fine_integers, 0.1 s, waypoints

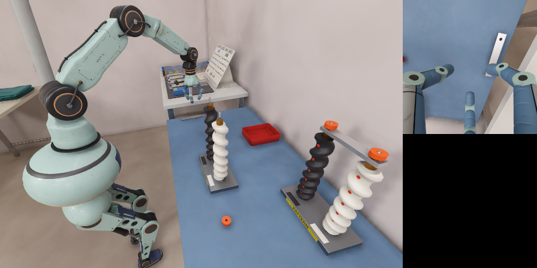R 562 146 183, -2 -1 -100, 62 78 -2, 59, tips 0 -38 146, 33 19 147, -32 19 147. Base. Camera 78 -774 619, 41 72 -56, 84 -53 -7
56186,14618,18293,-10364,-29533,237,5928,0,-3771,14617,3277,1894,14655,-3237,1867,14685,0,0,0

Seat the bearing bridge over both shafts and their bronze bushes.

58138,20103,11943,-7794,-30368,89,5937,0,-3778,14615,3300,1889,14649,-3248,1866,14679,-48,-56,-1
